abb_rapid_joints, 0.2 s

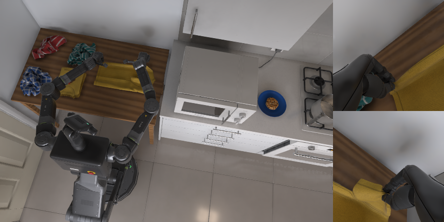R joints 99 23 -86 52 62 -54 37, 778 -188 883, 15 0 -99, 99 1 15, 0, tips 15 38 124, 22 51 126, 6 51 126, -13 47 122, -27 49 109. L joints 93 20 -83 62 48 -58 51, 749 119 835, 15 0 -99, -99 0 -15, 0, tips 15 -38 125, 21 -51 126, 5 -50 126, -13 -47 122, -28 -49 109. Torso joints 178. Base. Camera -134 -442 2441, 34 1 -94, 16 -99 5
T_ROB_R: MoveAbsJ [99.5,23.1,-86.0,52.3,62.1,-53.6,36.5], vmax, fine, tool0;
T_ROB_R: g_MoveTo 0.0;
T_ROB_R: Set_thumb [15.0,37.6,124.5];
T_ROB_R: Set_index [21.7,50.6,125.8];
T_ROB_R: Set_middle [5.8,51.1,125.5];
T_ROB_R: Set_ring [-12.6,46.6,121.8];
T_ROB_R: Set_little [-27.1,48.7,109.4];
T_ROB_L: MoveAbsJ [92.9,20.2,-83.5,61.7,48.2,-57.6,51.3], vmax, fine, tool0;
T_ROB_L: g_MoveTo 0.0;
T_ROB_L: Set_thumb [14.7,-38.4,124.6];
T_ROB_L: Set_index [21.3,-51.4,126.0];
T_ROB_L: Set_middle [5.2,-49.9,126.1];
T_ROB_L: Set_ring [-12.5,-47.2,121.5];
T_ROB_L: Set_little [-27.9,-49.1,109.4];
Set_torso [178.1];
Set_base [0.0,0.0,0.0];

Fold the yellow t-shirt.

T_ROB_R: MoveAbsJ [99.7,26.5,-86.3,59.4,59.4,-54.6,41.0], vmax, fine, tool0;
T_ROB_R: Set_thumb [20.4,75.1,103.8];
T_ROB_R: Set_index [18.6,27.5,114.7];
T_ROB_R: Set_middle [5.1,39.9,119.0];
T_ROB_L: MoveAbsJ [92.6,21.7,-83.7,64.9,46.3,-57.9,53.6], vmax, fine, tool0;
T_ROB_L: g_MoveTo 0.1;
T_ROB_L: Set_thumb [19.9,-77.3,103.3];
T_ROB_L: Set_index [18.6,-26.9,113.8];
T_ROB_L: Set_middle [5.0,-37.3,119.2];
T_ROB_L: Set_ring [-12.5,-47.4,121.5];
T_ROB_L: Set_little [-27.8,-49.8,109.4];
Set_base [-0.2,0.0,0.0];
